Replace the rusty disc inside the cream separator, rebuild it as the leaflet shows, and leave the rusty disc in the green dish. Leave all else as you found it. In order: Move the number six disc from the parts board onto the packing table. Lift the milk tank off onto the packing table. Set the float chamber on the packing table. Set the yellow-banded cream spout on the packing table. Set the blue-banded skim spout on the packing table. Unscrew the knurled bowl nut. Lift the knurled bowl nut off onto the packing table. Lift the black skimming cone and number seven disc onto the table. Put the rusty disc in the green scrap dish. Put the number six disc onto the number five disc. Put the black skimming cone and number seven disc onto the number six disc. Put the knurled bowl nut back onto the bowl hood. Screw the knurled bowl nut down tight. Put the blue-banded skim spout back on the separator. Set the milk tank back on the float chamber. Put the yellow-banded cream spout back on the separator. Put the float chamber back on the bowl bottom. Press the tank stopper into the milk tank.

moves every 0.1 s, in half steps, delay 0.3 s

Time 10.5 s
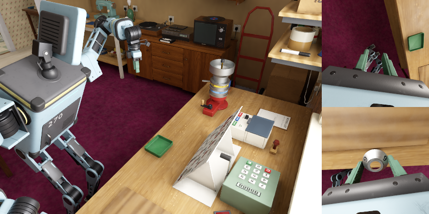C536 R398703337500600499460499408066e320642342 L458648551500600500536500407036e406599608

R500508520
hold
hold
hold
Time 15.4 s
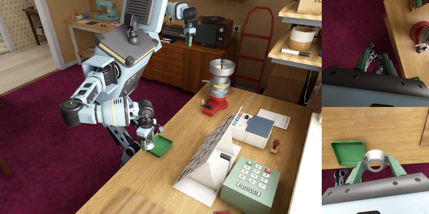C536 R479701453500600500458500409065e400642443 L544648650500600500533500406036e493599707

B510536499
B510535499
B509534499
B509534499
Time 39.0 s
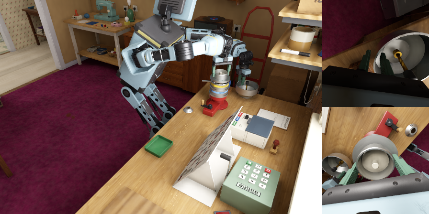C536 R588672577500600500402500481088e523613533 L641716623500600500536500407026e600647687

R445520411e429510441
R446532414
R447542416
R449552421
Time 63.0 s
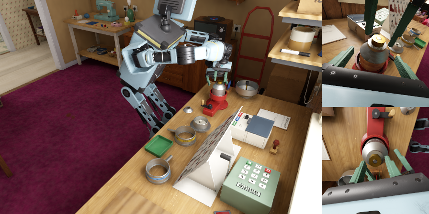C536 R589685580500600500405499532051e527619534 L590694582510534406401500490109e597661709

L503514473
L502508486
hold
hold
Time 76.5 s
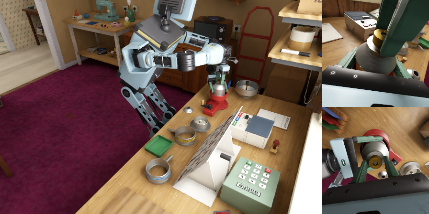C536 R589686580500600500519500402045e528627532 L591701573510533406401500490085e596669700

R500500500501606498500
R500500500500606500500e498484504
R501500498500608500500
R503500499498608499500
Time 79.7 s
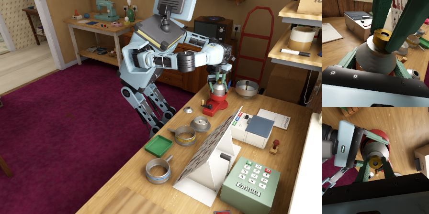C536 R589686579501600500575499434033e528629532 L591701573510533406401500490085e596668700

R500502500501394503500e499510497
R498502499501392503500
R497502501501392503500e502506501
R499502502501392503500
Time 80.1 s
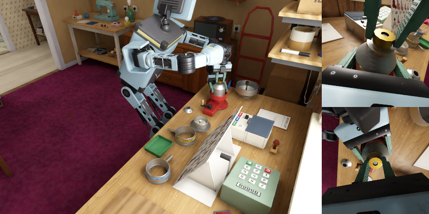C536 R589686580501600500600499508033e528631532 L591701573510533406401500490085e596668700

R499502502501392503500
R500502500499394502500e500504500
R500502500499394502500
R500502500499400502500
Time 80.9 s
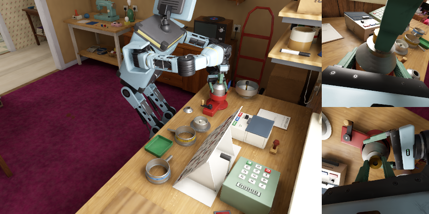C536 R589686580501600500490500600033e528634531 L591701573510533406401500490085e596669700

hold
R500502500500500500512
hold
hold
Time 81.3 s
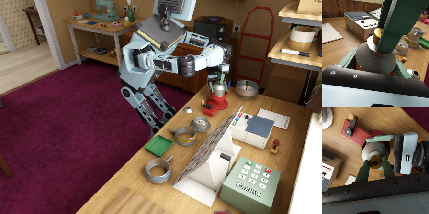C536 R589686580501600500480500598033e528634531 L591701573510533406401500490085e596669700

hold
R501500498500508500500e498492499
R500500500500546500500e501488503
R500500500500586500500
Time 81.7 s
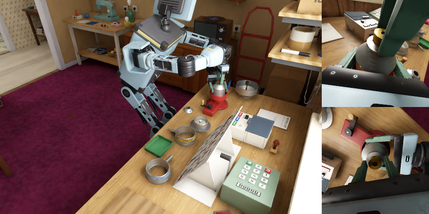C536 R589686580501600500480500598045e528634531 L591701573510533406401500490085e596669700

R500500500500604500500
R501500498500606500500e498492499
R503500499500606500500
R503500499500606500500
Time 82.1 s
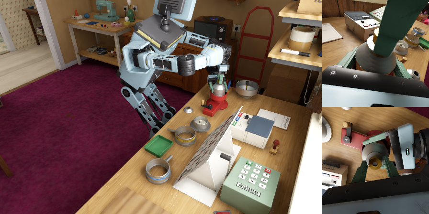C536 R589686580500600500513500599045e528633531 L591701573510533406401500490085e596668700

R500500500500608500500e501490503
R500500500500608500500
R500500500500606500500
R500502500499606502500e501494503
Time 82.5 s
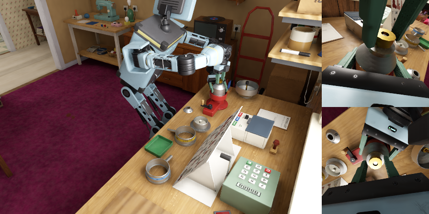C536 R589686580500600500580499560045e528632531 L591701573510533406401500490085e596669700

R501502498497608501500
R501500498498608499500
R500500500501606498500e498490499
R500500500500606500500
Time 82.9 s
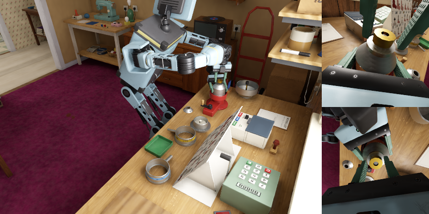C536 R589686580500600500599500483045e528630532 L591701573510533406401500490085e596669700

R501500498500608500500e499488502
R503500499500608500500
R500500500500606500500e500490500
R500502500500606500500
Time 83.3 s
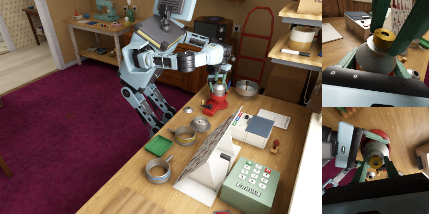C536 R589686580500600500556500417045e528628532 L591701573510533406401500490085e596669700

R502500501500606500500e497484503
R501502498500608500500
R501500498498608499500
R501500498500606500500e500486504
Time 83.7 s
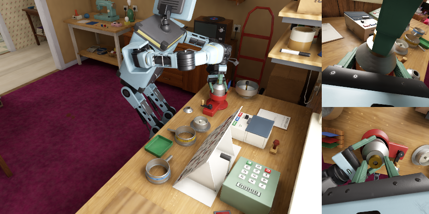C536 R589686580500600500480500402045e527626532 L591701573510533406401500490085e596668700

R500500500500606500500
R500500500500608500500
R500502500500608500500e498488504
R503500499498600499500
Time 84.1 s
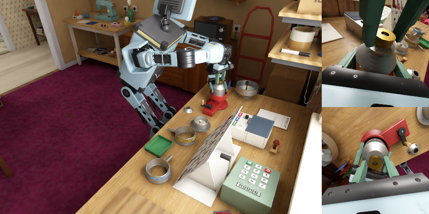C536 R589686580500600500415500447045e527623533 L591701573510533406401500490085e596668700

R502500501498562499500
hold
hold
R500500500502500501475
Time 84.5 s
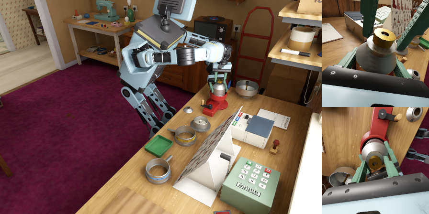C536 R589686580500600500403500523045e527621534 L591701573510533406401500490085e596669700

hold
R501500498500500500500
hold
R500502500500492500500
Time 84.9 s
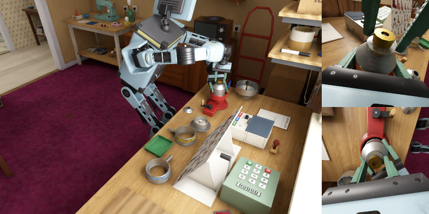C536 R589686580500600500405500532045e527620534 L591701573510533406401500490085e596669700

R500502500500454500500
R500502500500414500500e499504497
R500502500500396500500
R500502500500394500500
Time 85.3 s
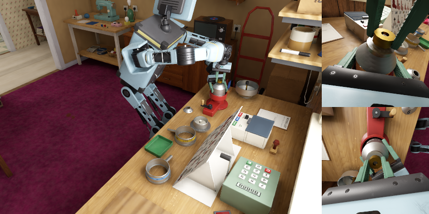C536 R589686580500600500405500530031e527621534 L591701573510533406401500490085e596669700

R500502500502394501500
R500502500502394501500e500512496
R500502500502392501500
R500502500502392501500
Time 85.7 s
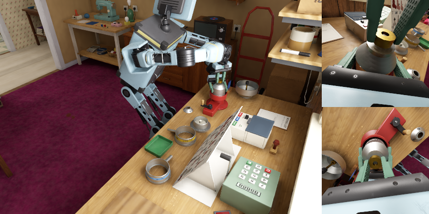C536 R589686580500600500408500461031e527623533 L591701573510533406401500490085e596669700

R500502500502394501500e503510499
R500502500502392501500
R500502500501392503500
R500502500501392503500e501512498
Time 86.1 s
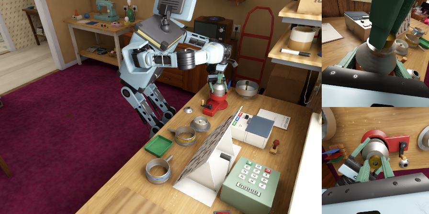C536 R589685580501600500464500407031e527626532 L591701573510533406401500490085e596668700

R500502500501394503500
R499502502501394503500e502506501
R500502500501392503500
R499502502501392503500
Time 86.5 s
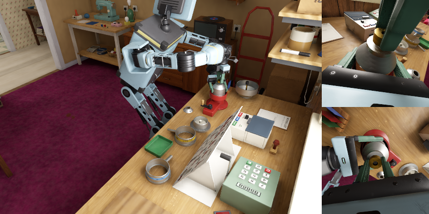C536 R589685579501600500543500410031e527628532 L591701573510533406401500490085e596668700

R499502502501394503500e502508501
R499502502501392503500
R499502502501392503500
R499502502501392503500e502508501
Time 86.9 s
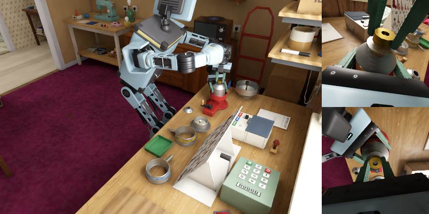C536 R589685579501600500595499468031e528630532 L591701573510533406401500490085e596669700

R497502501501392503500
R497502501501392503500e502506501
R497502501501394503500
R499502502499394502500e505504504
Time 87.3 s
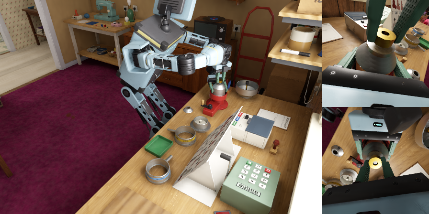C536 R589685579501600500589499546031e528632531 L591701573510533406401500490085e596669700

R500502500499392502500
R498502499499400502500
R498502499499438502500
R498502499499478502500
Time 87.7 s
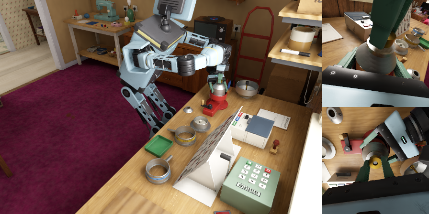C536 R589685580501600500528499596031e528633531 L591701573510533406401500490085e596669700

hold
hold
R500502500499500502514
hold
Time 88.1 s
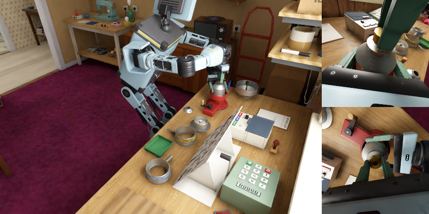C536 R589685580501600501480500598031e528634531 L591701573510533406401500490085e596669700

hold
hold
R500500500499508502500e499488502
R500500500500546500500
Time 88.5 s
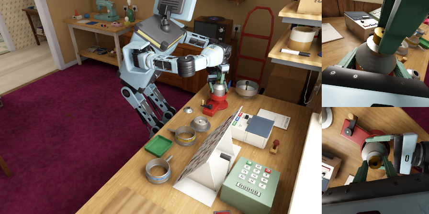C536 R589685580501600501480500598045e528634531 L591701573510533406401500490085e596668700

R501500498500586500500
R501500498500604500500
R501500498500606500500e498492499
R500500500498606499500
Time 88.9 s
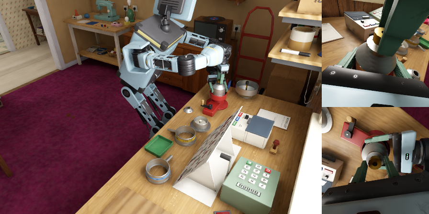C536 R589685580500600500494500600045e528633531 L591701573510533406401500490085e596668700

R500500500498606499500
R502502501500608500500e501494503
R503502499500608500500
R501500498500606500500e501490503
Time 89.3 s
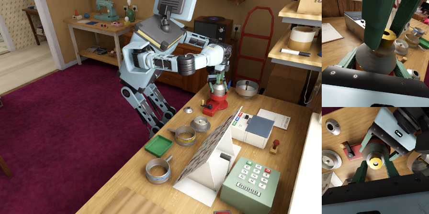C536 R589685580501600500567500574045e528632531 L591701573510533406401500490085e596668700

R500502500500606500500
R500500500500608500500e501490503
R500500500500608500500
R501498498500606500500
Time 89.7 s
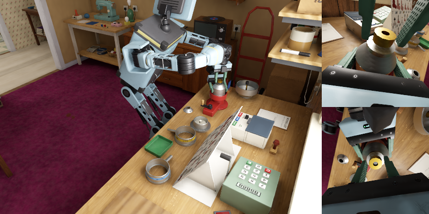C536 R589685580500600500600500503045e528631532 L591701573510533406401500490085e596668700

R501500498500606500500e499486502
R502502501500608500500
R502500501498608499500
R500500500500606500500e500492500
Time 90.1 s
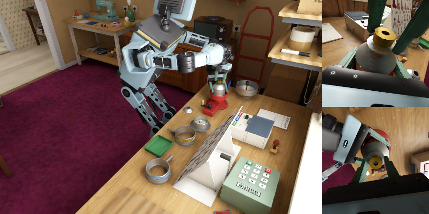C536 R589685580500600500572500430045e528629532 L591701573510533406401500490085e596668700

R501500498500606500500
R501502498500608500500e498486504
R500502500500608500500
R500500500500606500500
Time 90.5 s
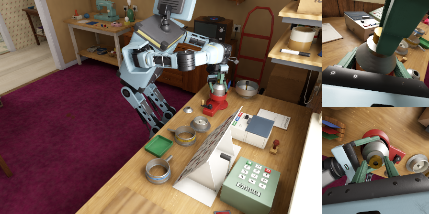C536 R589685580500600500499500400045e527627532 L591701573510533406401500490085e596668700

R501498498498606499500e498484504
R501500498498606499500
R500500500500608500500
R500504500500608500500e498488504
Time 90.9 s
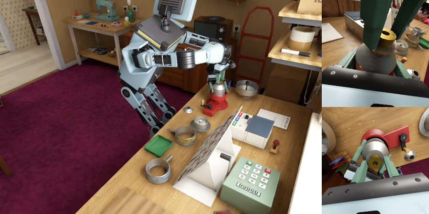C536 R589685580500600500427500431045e527625533 L591701573510533406401500490085e596669700

R503500499500600500500
R500498500500562500500
hold
hold
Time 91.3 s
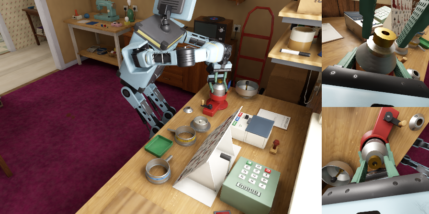C536 R589686580500600500400500505045e527621534 L591701573510533406401500490085e596668700

R503502499500500500475
hold
hold
hold
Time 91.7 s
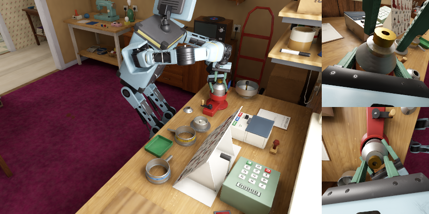C536 R589685580500600500405500532045e527620534 L591701573510533406401500490085e596668700

R500500500500492500500
R500500500500454500500e499504497
R500500500500416500500
R500500500502398501500e500510496
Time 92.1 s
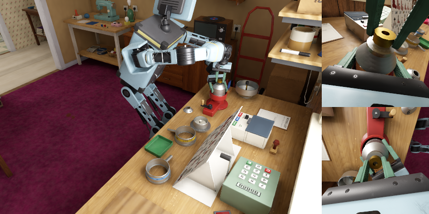C536 R589685579500600500405500532033e527621534 L591701573510533406401500490085e596668700

R500500500502394501500
R499500502502392501500
R499500502502392501500e500512496
R499500502502392501500
